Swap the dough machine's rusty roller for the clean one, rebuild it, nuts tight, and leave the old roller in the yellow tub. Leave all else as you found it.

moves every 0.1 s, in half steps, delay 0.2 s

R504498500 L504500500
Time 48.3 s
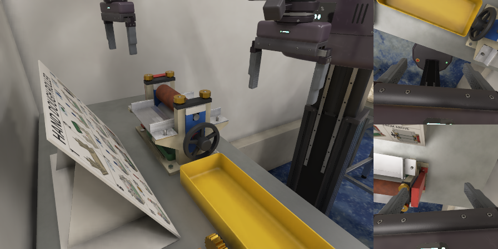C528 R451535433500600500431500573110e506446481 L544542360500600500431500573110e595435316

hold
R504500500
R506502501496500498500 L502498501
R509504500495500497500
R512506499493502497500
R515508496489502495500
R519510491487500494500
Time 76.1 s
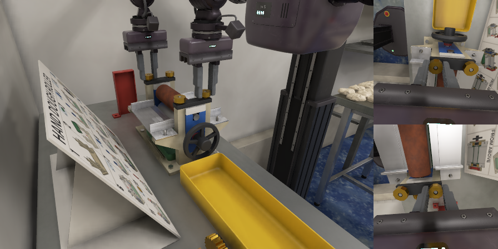C528 R471552420501600500418500443026e481454489 L510552384500600500418500443026e562446343

R502498501499382502500e499502497 L503500499500380500500
R502498501499382502500 L503500499500382500500
R502498501499382502500e498504499 L503500499500382500500
R502498501499382502500 L503500499500382500500
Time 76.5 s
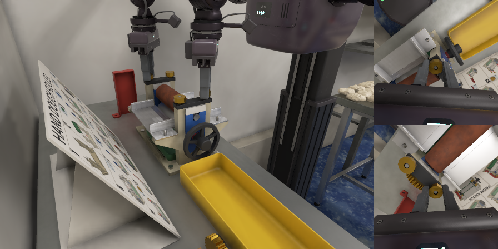C528 R471552420500600500493500400026e482451488 L510552384500600500494500400026e561451340

R502498501499382502500e498504499 L503500499500382500500e496522489
R502498501500382500500 L503500499500380500500
R502498501500380500500e496504498 L503500499500380500500e496514494
R502498501500380500500 L503500499500382500500e496498503
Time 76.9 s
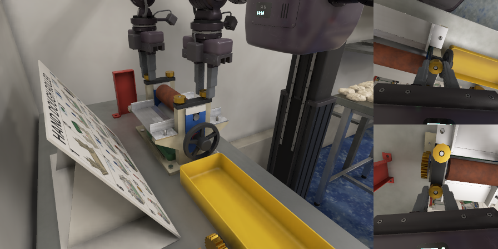C528 R471552420500600500574500433026e482451488 L510552384500600500574500433026e561456337

R502498501500382500500e499502497 L503500499498382499500
R502498501500382500500 L503500499498382499500e496504500
R502498501500382500500e496508500 L503500499500382500500e498496504
R502498501500382500500 L503500499500382500500
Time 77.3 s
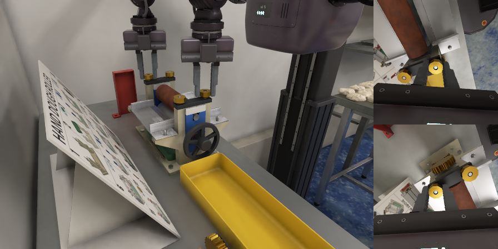C528 R471552420500600500599500516026e482451488 L510552384500600500599500516026e561458336

R502498501500388500511e496506498 L503500499500388500511e498498504
R502498501500422500500 L503500499500422500500
R502498501500460500500 L504500500498460499500e497494505
R502498501500484500500 L504500500500484500500
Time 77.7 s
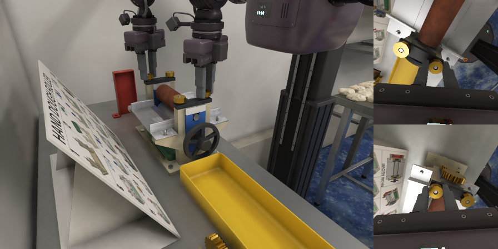C528 R471551420500600500554500584026e482451488 L510551384500600500554500584026e561457336

hold
hold
L502498501
hold
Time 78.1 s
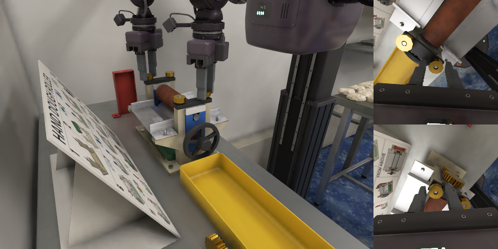C528 R471551420500600500544500590037e482451488 L510552384500600500544500590037e561457336

hold
R502500501500550500500 L502498501500550500500
R502500501500600500500 L502498501500600500500e499480513
R502498501500616500500 L502500501500616500500
R502498501500618500500 L501500503500618500500
R504500502500618500500 L501498503500618500500e499478515
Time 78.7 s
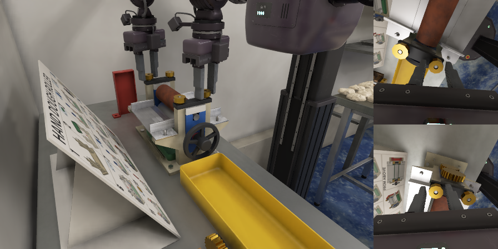C528 R471552420500600500574500568037e481453489 L510551384500600500574500568037e561455337

R504500502500618500500 L502498501500618500500
R504498502500618500500e491520500 L504498502499618502500
R502498501500618500500e500502496 L504498502499618502500
R503498499500618500500 L502500501500618500500
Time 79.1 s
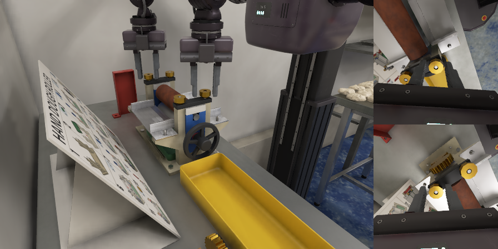C528 R471552420500600500599500485037e478459491 L510552384501600500599499485037e562450340

R503498499500618500500e501498494 L503500499500618500500e499476522
R502500501500618500500 L501498498500618500500
R502498501500618500500e501498494 L502498501500618500500
R502500501500618500500e502498492 L501498503500618500500
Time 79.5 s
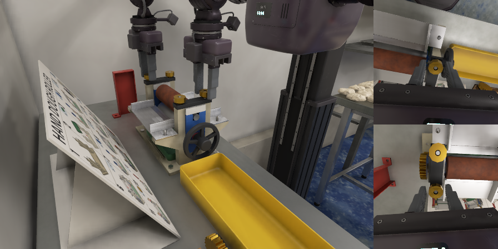C528 R471552420501600500550499413037e478460491 L510552384500600500550500413037e562445344

R504498500500618500500 L502498501500618500500e499494506
R504498502500618500500e500500496 L503498499500618500500e497506496
R502498501500618500500 L503500499502618501500e499504497
R503498499500618500500e502498492 L502500501500618500500e497502501
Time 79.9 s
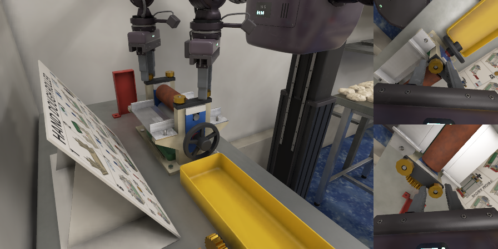C528 R471551420500600499463499407037e478460491 L510551384500600500463500407037e563441348

R503500499501618498500e501498494 L502498501500618500500e496502500
R504498502500618500500e499500493 L502498501500618500500e496502500
R504498502500618500500e500500496 L502500501500618500500e497502501
R502498501500618500500e499504497 L504500502500618500500
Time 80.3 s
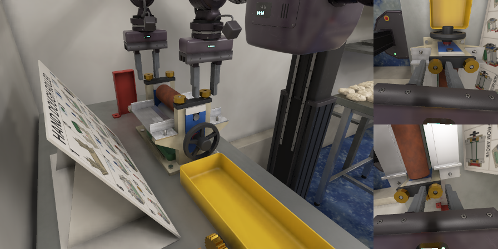C528 R471551420500600500404500471037e478459491 L509552384500600500404500471037e563441348

R502498501500612500484e501498494 L504498502500612500484
R502500501500580500500 L502498501500580500500
R502498501500542500500 L503498499500544500500
R502500501500518500500 L502498501500520500500
